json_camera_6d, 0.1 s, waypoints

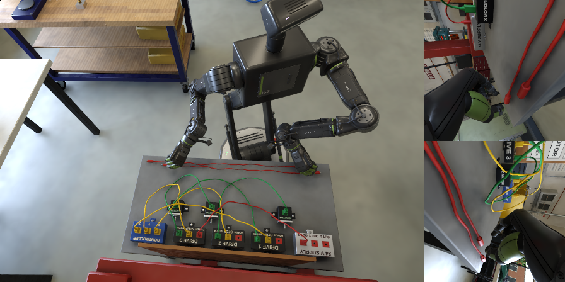R -199 99 1205, -72 27 64, -7 89 -45, 11, tips 15 28 124, 15 65 126, 6 43 74, -10 40 66, -22 39 59. L 447 124 1138, 81 32 49, 8 -89 45, 11, tips 16 -28 125, 15 -65 126, 6 -43 74, -10 -40 66, -21 -39 59. Base. Camera 1137, -8 -47 -88
{"right": {"position": [-0.199, 0.099, 1.205], "rotation": [0.695, 0.372, 0.615, -0.072, 0.888, -0.455], "gripper": 0.011, "thumb": [0.015, 0.028, 0.124], "index": [0.015, 0.065, 0.126], "middle": [0.006, 0.043, 0.074], "ring": [-0.010, 0.040, 0.066], "little": [-0.022, 0.039, 0.059]}, "left": {"position": [0.447, 0.124, 1.138], "rotation": [-0.579, 0.331, 0.745, 0.077, -0.888, 0.454], "gripper": 0.011, "thumb": [0.016, -0.028, 0.125], "index": [0.015, -0.065, 0.126], "middle": [0.006, -0.043, 0.074], "ring": [-0.010, -0.040, 0.066], "little": [-0.021, -0.039, 0.059]}, "base": [0.000, 0.000, 0.000]}

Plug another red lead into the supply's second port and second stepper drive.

{"right": {"position": [-0.205, 0.103, 1.214], "rotation": [0.697, 0.331, 0.636, -0.003, 0.888, -0.459], "gripper": 0.011, "thumb": [0.015, 0.028, 0.124], "index": [0.014, 0.065, 0.126], "middle": [0.006, 0.044, 0.075], "ring": [-0.010, 0.040, 0.065], "little": [-0.021, 0.040, 0.059]}, "left": {"position": [0.456, 0.131, 1.144], "rotation": [-0.580, 0.363, 0.729, 0.020, -0.889, 0.458], "gripper": 0.012, "thumb": [0.015, -0.029, 0.125], "index": [0.016, -0.067, 0.125], "middle": [0.006, -0.043, 0.074], "ring": [-0.010, -0.040, 0.065], "little": [-0.022, -0.039, 0.059]}, "base": [0.000, 0.000, 0.000]}
